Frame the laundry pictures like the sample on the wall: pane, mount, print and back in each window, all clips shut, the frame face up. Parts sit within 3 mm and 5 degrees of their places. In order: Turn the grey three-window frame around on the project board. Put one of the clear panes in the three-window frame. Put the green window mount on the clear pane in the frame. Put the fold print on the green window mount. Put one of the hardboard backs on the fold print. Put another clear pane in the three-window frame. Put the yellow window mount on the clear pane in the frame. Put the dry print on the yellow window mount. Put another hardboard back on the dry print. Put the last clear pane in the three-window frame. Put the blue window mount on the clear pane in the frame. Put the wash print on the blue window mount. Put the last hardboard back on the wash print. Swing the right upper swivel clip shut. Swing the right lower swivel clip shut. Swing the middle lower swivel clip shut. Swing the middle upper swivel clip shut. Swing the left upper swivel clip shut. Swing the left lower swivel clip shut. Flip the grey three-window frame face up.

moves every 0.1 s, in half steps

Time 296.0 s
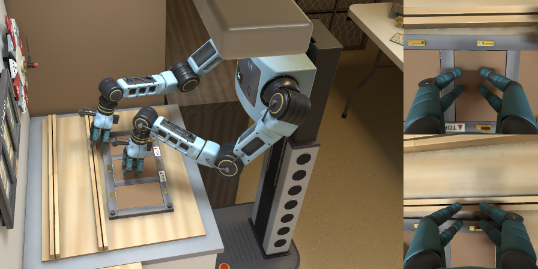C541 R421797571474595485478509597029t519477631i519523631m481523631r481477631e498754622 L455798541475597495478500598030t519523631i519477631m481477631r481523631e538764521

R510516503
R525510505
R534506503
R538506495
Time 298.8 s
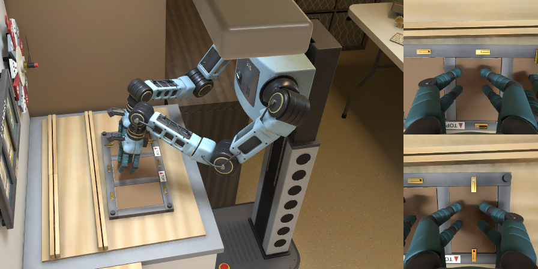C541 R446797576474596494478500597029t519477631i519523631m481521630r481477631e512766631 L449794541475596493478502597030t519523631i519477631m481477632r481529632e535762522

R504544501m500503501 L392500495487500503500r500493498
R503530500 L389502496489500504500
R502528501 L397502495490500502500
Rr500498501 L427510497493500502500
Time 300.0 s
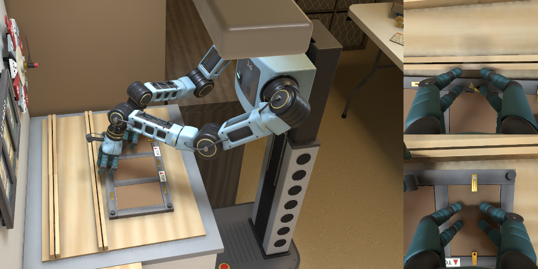C541 R447798576475597494478500597029t519477631i519523631m481522631r481478631e512766630 L434797540472595485477508597030t519523631i519477631m481477631r481525631e521748525

L536506470
L531508463r500496500
L529508459r500493499
Rm500505503r500496502 L521508465r500488499
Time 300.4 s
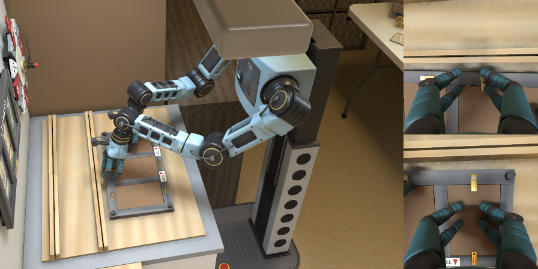C541 R447798576475597494478501597029t519477631i519523631m481521631r481477631e512766630 L438797535472595486477507597030t519523631i519477631m481477631r481535632e525754521

Lr500484498
Rm500506503r500496502 Lr500479497
Lr500474496
Rm500508503 Lr500471495
Lr500469494
Rm500509503 Lr500466493
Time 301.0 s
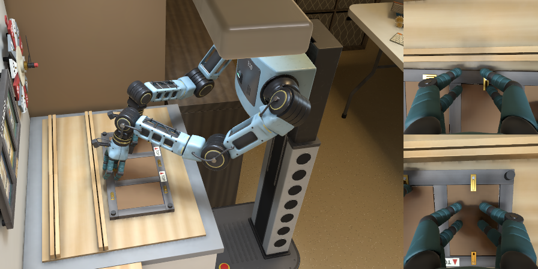C541 R447798576475597494478500597029t519477631i519523631m481520631r481477631e512766630 L439797534472595486477507597030t519523631i519477631m481477631r481538633e527755520

Lr500464491
Rm500510503 L502508491r500462490
L498504509r500460488
Rm500511503 L491496526r500459487
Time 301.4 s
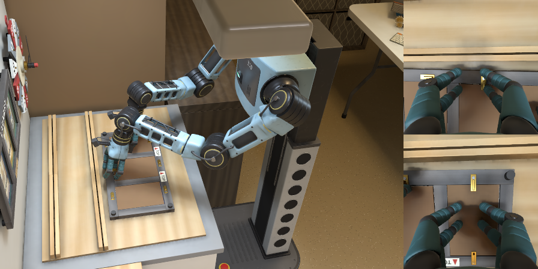C541 R447798576475597494477500597029t519477631i519523631m481521631r481477631e512766630 L439797536473595486477507597030t519523631i519477631m481477631r481530632e526755521

L490484528r500461486
Rm500511502 L498474522r500467486
Rm500511502 L524476518r500481491
L555486522499502502500r500510504
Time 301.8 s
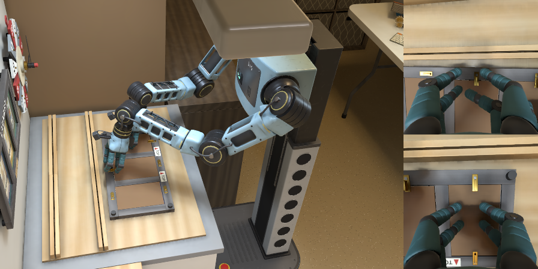C541 R447798575475597494477500597029t519477631i519523631m481523631r481480631e512766630 L440793540473595485477508597030t519523631i519477631m481477631r481497621e525753523

L583498528r500523510
Rr500493502 L599504531497500503500r500523509
Rm500509503r500492502 L608506533r500515505e580556494
Rr500492503 L610506534499500502500r500508502e582550493
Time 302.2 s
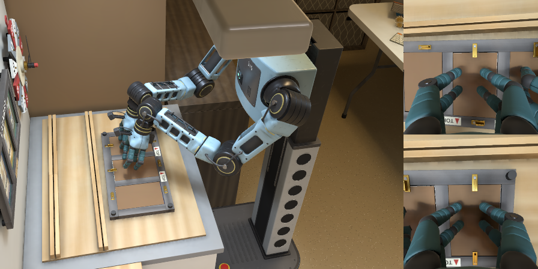C541 R447798575475597494478500597029t519477631i519523631m481523630r481479630e512766630 L457793545470594484477509597030t519523631i519477631m481477631r481520631e537763523

Rr500491503 L610504534499500502500e580542491
L606504532499500502500
Rr500491503 L598504530499500502500
L580508525
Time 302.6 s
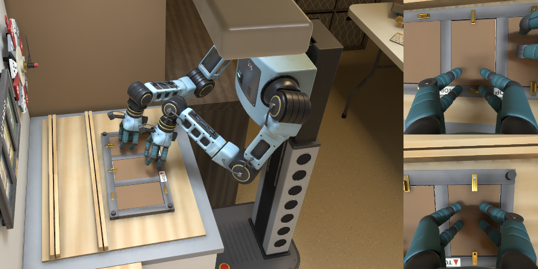C541 R447798575475597494478500597029t519477631i519523631m481522631r481479631e512766630 L475793550468593484478509597030t519523631i519477631m481477631r481523631e551770522

Rm500511504r500490503 L550518515
L522528508
L502526501
Rr500490503 L491520498
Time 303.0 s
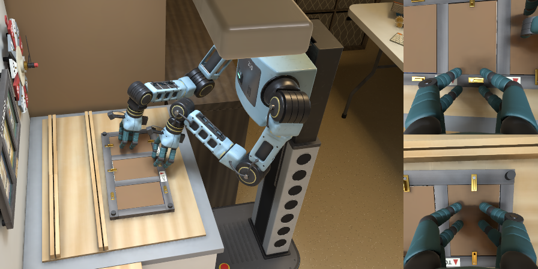C541 R447798575475597494478500597029t519477631i519523631m481522631r481478631e512766630 L480797551468593484478509597030t519523631i519477631m481477631r481523631e557772521

Rm500512503 L477512494
L466506487
Rm500513503r500489502 L461506481
L463506472r500502501
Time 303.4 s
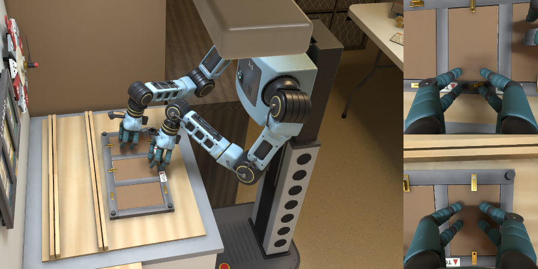C541 R447798576475597494478500597029t519477631i519523631m481522631r481478631e512766630 L476797550469594485478509597030t519523631i519477631m481477631r481523630e554771521

L472506461
Rm500514503 L482506453e499502470
L487508450
Rm500515503 L489508451r500494500
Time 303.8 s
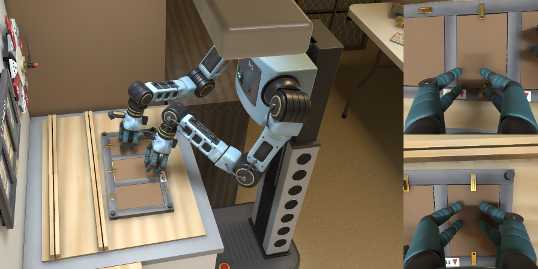C541 R447798576475597494478500597029t519477631i519523631m481521631r481477631e512766630 L474797544469594485478508597030t519523631i519477631m481477631r481535632e553771518

L490508463r500488500
Rm500516503 Lr500482499
Rm500517503r500490503 Lr500477498
L495510488r500473497
Rm500518503 Lr500470495
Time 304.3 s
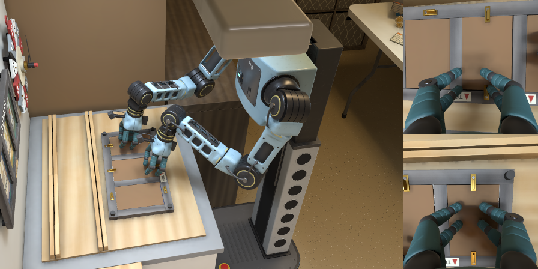C541 R447798576475597494478501597029t519477631i519523631m481521631r481477631e512766630 L473797542468594486478507597030t519523631i519477631m481477631r481539633e554771516

Lr500467494
Rm500519503 Lr500465493
Lr500462491
Rm500520503 L494508495r500460490
R499528502 L491502514r500459488
R499526502m500521502 L488494529r500458487
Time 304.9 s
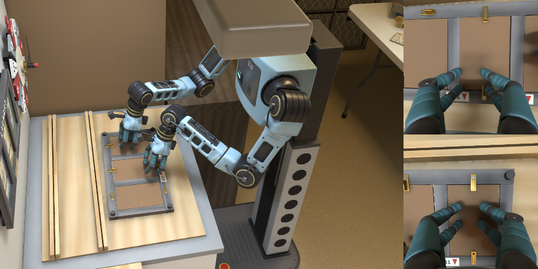C541 R447798576475597494478501597029t519477631i519523631m481521631r481477631e512766630 L473797543469594486478507597030t519523631i519477631m481477631r481532633e553771517

R499524502 L490480528r500460486
R499518502m500521502 L497474513r500469487
R500508500 L510478485r500478489
R500494500 L522490464r500514505
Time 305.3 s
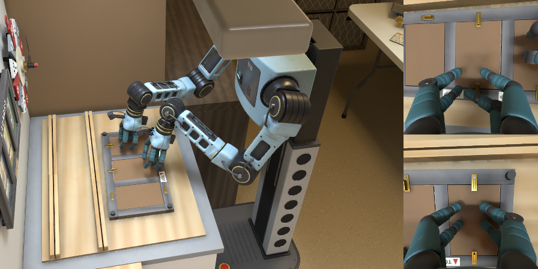C541 R447798575476597494478500597029t519477631i519523631m481529631r481478631e512766630 L472793546469594484477509597030t519523631i519477631m481477631r481495620e551770520

R501478498m500513502r500488502e493494505 L533500444r500526510e536510457
R504468485m500505501 L541502432r500526510
R514470455m500488499r500501499 L545502428
R524484418m500484498r500508498 L546502426
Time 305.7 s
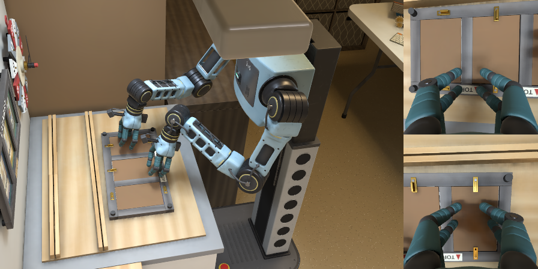C541 R447794573475597494478500597029t519477631i519523631m481538633r481468633e511765629 L478793535469594484478509597030t519523631i519477631m481477631r481520631e558772512

R530496389m500485498r500509498 L544502425500500500500
R532502378 L542502428
R531502382 L537502437r500501500
R527508402 L529506453e534498466
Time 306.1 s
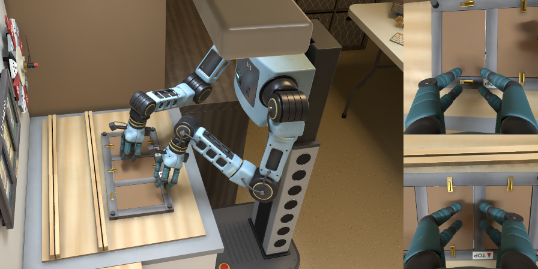C541 R452794554475597495478499598029t519477631i519523631m481524631r481476631e510762615 L485794523468594485478508597030t519523631i519477631m481477631r481522631e567773505

R516522440 L517518473
R508538475 L506526490
R503542497 L498524499
R502536501e502504510 L490516499
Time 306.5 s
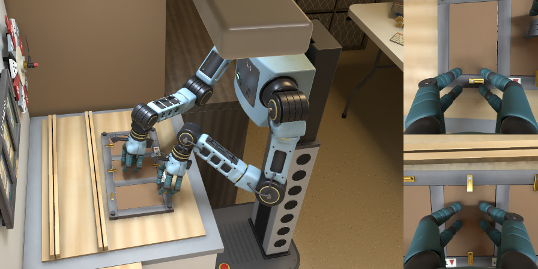C541 R453798545474597495478500597029t519477631i519523631m481524631r481477631e511761610 L486797519468594484478509597030t519523631i519477631m481477631r481523631e571772502

R502528504 L478510495
L466506487
Rm500499501 L461506478
L466506469r500502501
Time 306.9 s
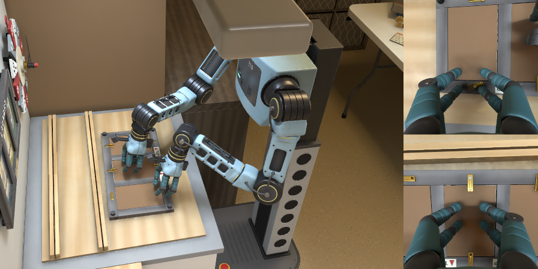C541 R453798545474596494478500597029t519477631i519523631m481524630r481477630e510760610 L483797518469594485478508597030t519523631i519477631m481477631r481522630e567772503

L477506459
Rm500498502r500500502 L486506452
L491506448r500498501
L490508453r500494501
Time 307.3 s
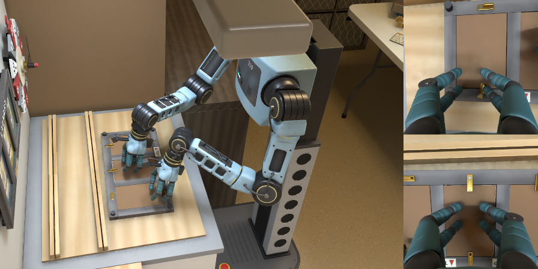C541 R453798546475597494478500597029t519477631i519523631m481523631r481476631e510760610 L481797512469594486478508597030t519523631i519477631m481477631r481533632e566772500

L493508465r500488500
Lr500482499
Lr500477498
Rr500502501 Lr500473496
Lr500469495
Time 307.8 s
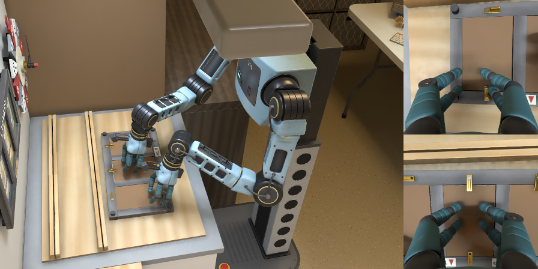C541 R453798546475597494478501597029t519477631i519523631m481522631r481476631e510760610 L480797510468594486478507597030t519523631i519477631m481477631r481540633e567771499

Rm500500502 Lr500466494
Lr500464493
Rr500503501 Lr500462491
L494506501r500459490
Rm500501502 L492500522r500458488
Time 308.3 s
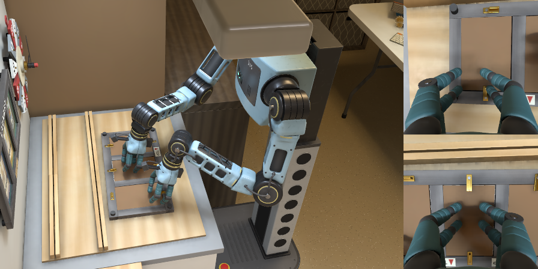C541 R453798546475597494478501597029t519477631i519523631m481522631r481476631e510760610 L480797510468594486478507597030t519523631i519477631m481477631r481536633e566771500

Rr500504501 L491490532r500457486
L493476528r500461485e477498509
L480474512
L453482497498502499500r500493496
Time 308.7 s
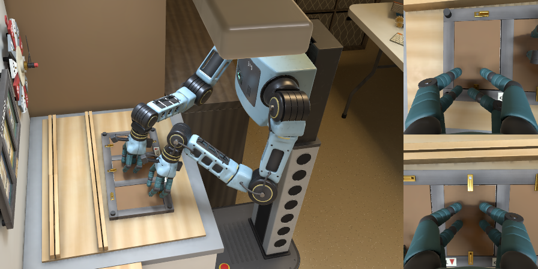C541 R454798545475597494478500597029t519477631i519523631m481524632r481478632e510760610 L479794515468594484477508597030t519523631i519477631m481477631r481498622e563771502

Rm500499501r500502500 L421494489500500497500r500519508
L399500483501500496500r500526510
L389502480r500522508
L387502479500500497500
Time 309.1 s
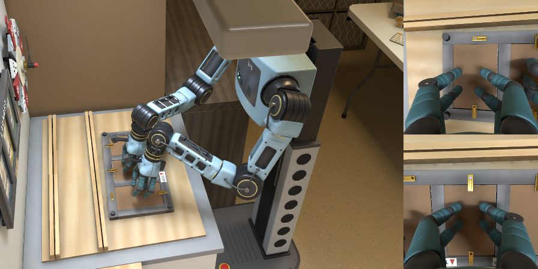C541 R454798545475597495478500597029t519477631i519523631m481524631r481478631e510760610 L464794513471594485477509597030t519523631i519477631m481477631r481517630e549768504

Rm500498500 L386502478501500498500
Rr500501500 L385502479501500498500
Rm500498501 L392502480501500498500e411440506
Rm500497501r500501501 L403500482
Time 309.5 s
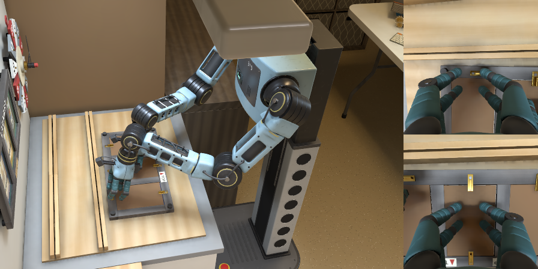C541 R454798545475597494478500597029t519477631i519523631m481524631r481477631e510760610 L447794510473595485477509597030t519523631i519477631m481477631r481523631e532759506

R501528506 L431508486500500500500
L461520494
L487526497
L502522501
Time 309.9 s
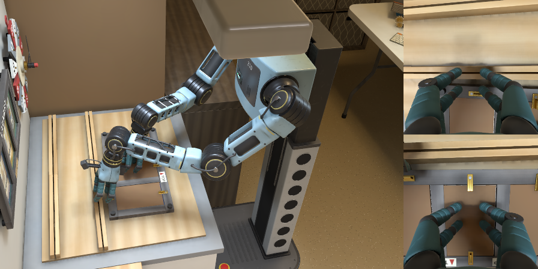C541 R454798545475597494478500597029t519477631i519523631m481524631r481477631e510760610 L436796508474595485478509597030t519523631i519477631m481477631r481523631e525753507

L513514503
L527508505
Rm500497501 L537506502
Rm500497502 L539506494
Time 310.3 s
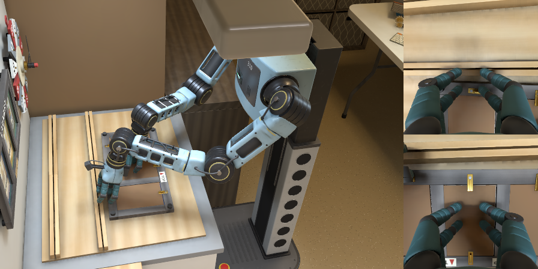C541 R454798545475597494478500597029t519477631i519523631m481524631r481477631e510760610 L439797508472595485477508597030t519523631i519477631m481477631r481523631e529756507

L540508484
Rm500497502r500502502 L537508471
L534508463
L532510459r500492499
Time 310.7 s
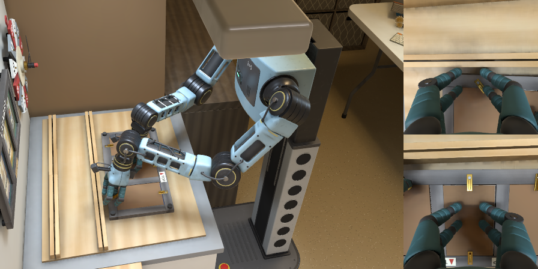C541 R454798546475597494478500597029t519477631i519523631m481522631r481476632e510760610 L444797505472595486477508597030t519523631i519477631m481477631r481533632e534760504

Rr500503501 L525510464r500487498
Lr500481497
Lr500476496
Rr500504500 Lr500471495
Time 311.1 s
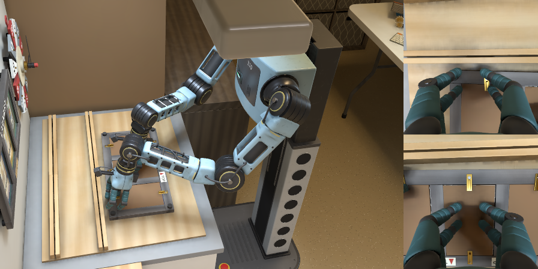C541 R454798546475597494478501597029t519477631i519523631m481522632r481476632e510760610 L446797502472595486477507597030t519523631i519477631m481477631r481540632e536761503

Rm500499501 L500506503r500468494
L494500523r500466493
R500522503 L489490535r500465492
R500508503r500504500 L490476531r500468491
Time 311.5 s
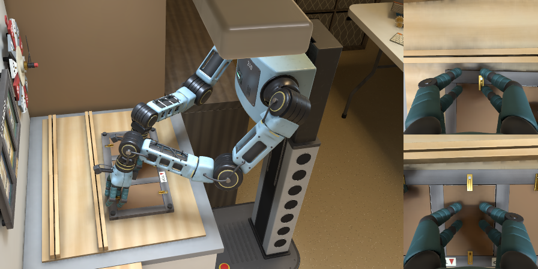C541 R454798546475597494478500597029t519477631i519523631m481523631r481476632e510760610 L446797505473595486477507597030t519523631i519477631m481477631r481529632e534760505

R500490503 L493472518r500477492
R500470503m500499500 Lr500494498
R500462503 Lr500513505
R503470503m500501499r500499499 Lr500518506
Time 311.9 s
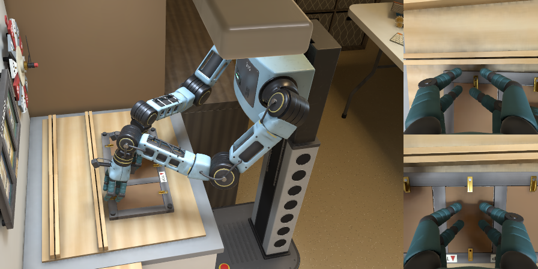C541 R453795545475597494478500597029t519477631i519523631m481522632r481480632e510760610 L444794507473595485477509597030t519523631i519477631m481477631r481507626e533759506

Rr500497499 Lr500515505
Lr500509502
Rr500498500
hold
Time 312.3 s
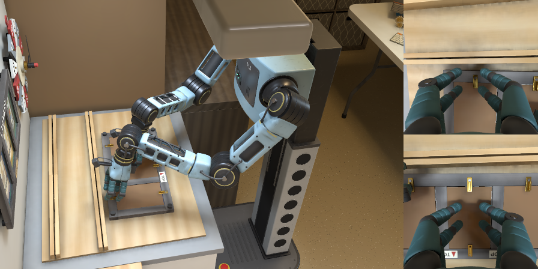C541 R453793546475597494478500597029t519477631i519523631m481523631r481477631e510760610 L444793508473595485478509597030t519523631i519477631m481477631r481522631e533759506

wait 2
R502500504
hold
L500500503
hold
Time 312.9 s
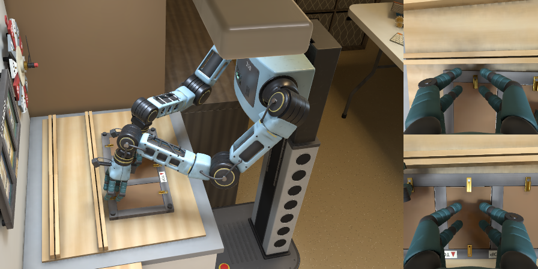C541 R453793546475597494478500597029t519477631i519523631m481523631r481477631e510760610 L444793508473595485478509597030t519523631i519477631m481477631r481523631e533759506

hold
hold
R490496518492500504500t500493500i500508500m500507500r500493500 L504494495506500505500t500507500i500493499m500493500r500508500e509502486
R479490537483500504500t500481500i500520500m500519500r500481500 L505488488514500512500t500519500i500481499m500481500r500520500
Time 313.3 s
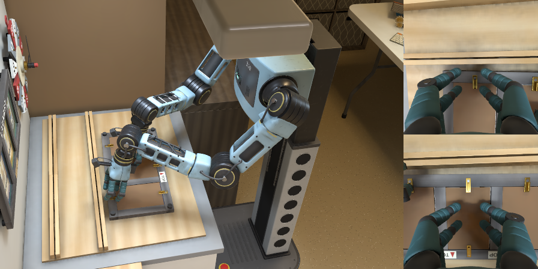C541 R452793547474596492478502597036t519473631i519526631m481526631r481474631e510761610 L444793507472595487477507597037t519527631i519474631m481474631r481526631e533759505

R465484557475502508500t500474500i500527500m500526500r500474500 L508482481521500518500t500526500i500474500m500474500r500526500
R459478568470502511500 L508478478525500523500i500479500r500521500
R454478574466502513500 L508478475528500526500
R453478575466502513500e517520579 L506478474529500527500
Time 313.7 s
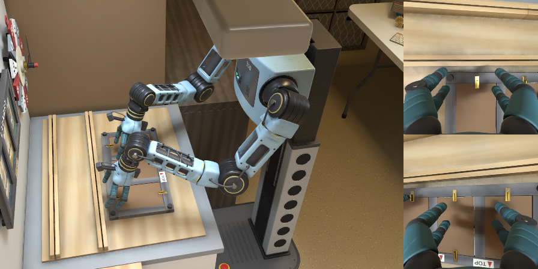C541 R445789558468591475478518596083t519450631i519549631m481549632r481451631e512765622 L445790504460591501478489597083t519550631i519451631m481451631r481549631e539762502

R451482577466502513500 L506480474531500526500
R451484577466502513500 L507482472529500527500
R451488577466502513500r500499500 L507486472529500527500
R453490575466500513500 L507490472529500527500
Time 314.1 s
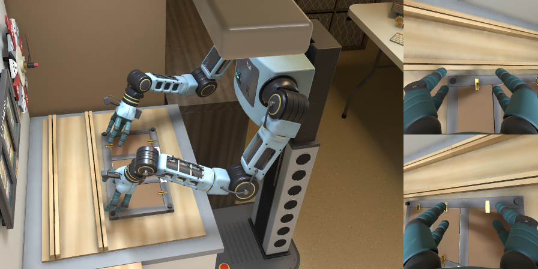C541 R437787571461582458477536590084t519450631i519550631m481550631r481450631e516768634 L445787500446582517481468593084t519551631i519450631m481450631r481550631e546766500

R453494575466502513500 L506494474529500527500
R453496575466502513500 L506496474528500526500
R454498571467502511500 L508496475526500525500
R458498566470502511500 L506496477525500523500
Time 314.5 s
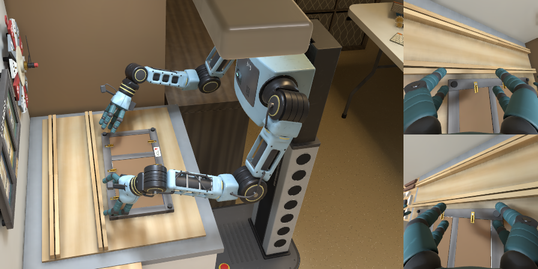C541 R428786583455569442474552582084t519450631i519551631m481550631r481450631e521769643 L446785495435569531488450586084t519551631i519450631m481450631r481550631e552768500

R466498553477502509500 L505498481521500518500
R476500538484502507500 L504500485517500514500
R488500521489502504500
hold
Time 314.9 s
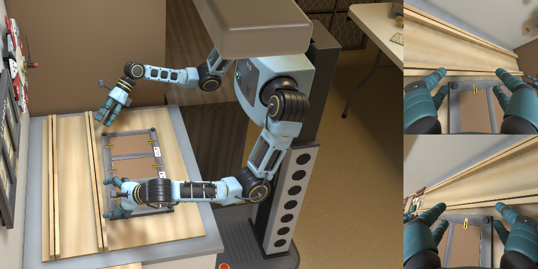C541 R424785589452561436473559576084t519450631i519551631m481550631r481450631e522769646 L446785493430561537492442581085t519551631i519450631m481450631r481550631e555769500

R502498501499500502500 L501498498
R503498500
hold
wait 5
R504522498499500502500 L503522503500500503500
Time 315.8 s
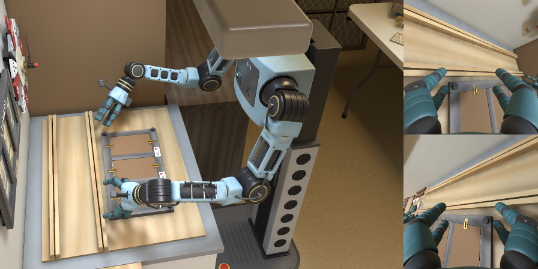C541 R424785589452561436472558576084t519450631i519551631m481550631r481450631e522769646 L446785493430561537492442581085t519551631i519450631m481450631r481550631e555769500

R505542497499500504500 L503544505499500504500
R506552492 L502552510
R506542487 L501542514
R508524478 L496524523
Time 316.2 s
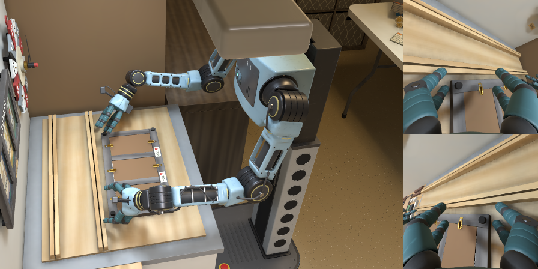C541 R425793588451559436471558576084t519450631i519551631m481550631r481450631e525770645 L446793495429560537493442581085t519551631i519450631m481450631r481550631e556770502

R511510468 L494512532
R513502459 L491502542
R514500455m500501500 L493500546
R511502459m500496501 L492502543
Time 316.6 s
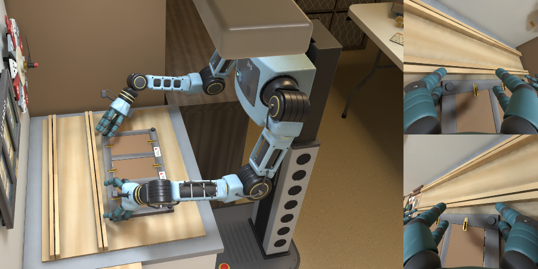C541 R426793582450560437470556577084t519450631i519551631m481562628r481450631e525770642 L445793500428560535493444582085t519551631i519450631m481437628r481550631e556770505

R510506466m500490502 L493506533m500512503
R506508477m500482504 Lm500519505
Rm500477505 Lm500525506
Rm500472506 Lm500530506
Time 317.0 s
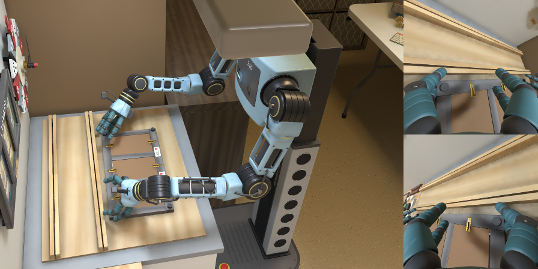C541 R427793580450561439470554578084t519450631i519551631m481568626r481450631e525770640 L444793502429561534493446584085t519551631i519450631m481431626r481550631e556770506

Rm500468507 L498508514m500533506
Rm500465507 Lm500537506
Rm500461506 Lm500540506
R506500487m500458506 L498500514m500543505
R506490487490500494500m500456505 L498490514m500547505
R502470488489500491500m500453504 L498470512513500497500m500549504
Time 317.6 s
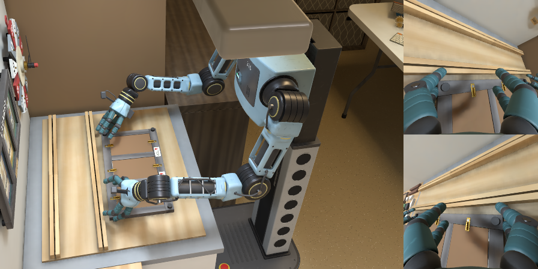C541 R426792581451562439471554579084t519450631i519551631m481566627r481450631e525770641 L444792501429562534492446584085t519551631i519450631m481433627r481550631e556771505

R501448490491500489500m500450503e476492501 L498448509512500495500m500552503
R499418489492498488500m500447502 L498418509512498492500m500555501
R499398486493498486500m500445500 L497398510512498492500m500556499
R498382483493498486500m500445499 L494382513512498492500m500556498
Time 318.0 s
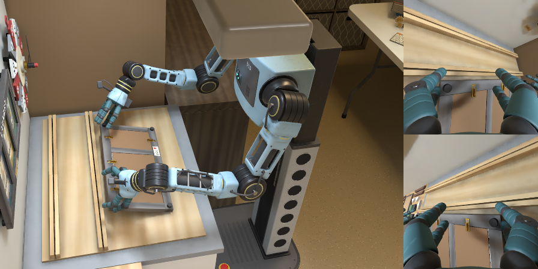C541 R425779582455565439474556579084t519450631i519551631m481563629r481450631e519768642 L444779500432565534488444582085t519551631i519450631m481437628r481550631e552769503

R497376482495498488500m500445498 L494376513512500492500
R500378482m500445497 L494376516
R503382481 L497382516m500555497
R507390482489498504500 L502390517506500508500
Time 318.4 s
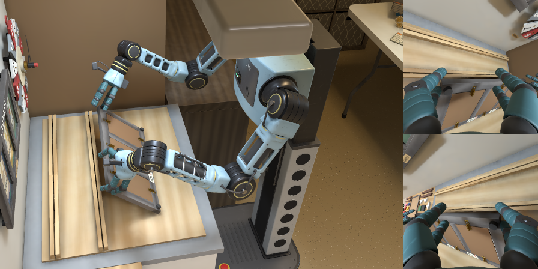C541 R424759581457568440476556580084t519450631i519551631m481562629r481450631e509763640 L444759500435567534486444582085t519551631i519450631m481438629r481550631e543764499

R511400483487498513500 L507402519504500517500
R516422484484496526500 L512424520501500530500
R522448487480496536500 L515448523501500540500
R526474488478498542500 L518474523498500546500
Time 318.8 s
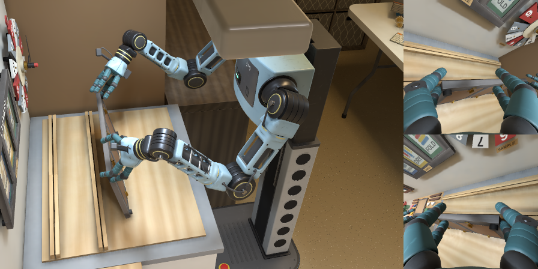C541 R425747581448557437465554577084t519450631i519551631m481562629r481450631e508763641 L446747500424557531494446584085t519551631i519450631m481438629r481550631e543764499

R527492489478498542500 L519492524497502547500e571540533
R529504490479498537500 L521506525498502543500
R533514491483498530500 L524514525500502537500
R545516493 L537516528505502522500
